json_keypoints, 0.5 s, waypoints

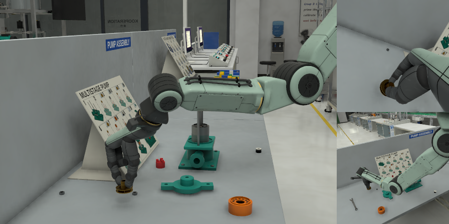R 734 238 70, 0 0 -100, 87 -49 0, 2, tips 19 41 148, 21 71 150, 8 54 76, -13 51 67. Base. Camera 432 1219 448, 18 -96 -20, -98 -18 -1
{"arm": {"points": [733.5, 237.9, 190.0, 724.0, 243.4, 70.0, 743.5, 232.4, 70.0], "thumb": [18.9, 40.8, 148.4], "index": [21.4, 70.5, 150.2], "middle": [7.9, 54.0, 76.1], "ring": [-13.4, 51.0, 67.2]}, "base": [0.0, 0.0, 0.000]}

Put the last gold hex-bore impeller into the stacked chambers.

{"arm": {"points": [734.1, 238.4, 266.4, 725.7, 243.2, 146.4, 743.1, 233.4, 146.4], "thumb": [19.6, 48.3, 146.5], "index": [22.4, 63.5, 148.2], "middle": [7.9, 54.0, 75.9], "ring": [-13.4, 50.6, 67.9]}, "base": [0.1, 0.0, 0.000]}
